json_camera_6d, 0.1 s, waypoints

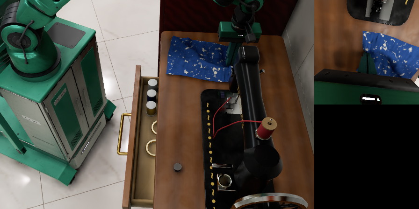R 263 -154 1145, -2 57 82, -100 -3 0, 3. Camera 1697, 2 -56 -83
{"arm": {"position": [0.263, -0.154, 1.145], "rotation": [-0.028, 0.824, -0.567, -0.999, -0.033, 0.001], "gripper": 0.003}}

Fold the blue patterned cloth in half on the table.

{"arm": {"position": [0.261, -0.158, 1.140], "rotation": [-0.032, 0.823, -0.567, -0.999, -0.040, -0.001], "gripper": 0.004}}
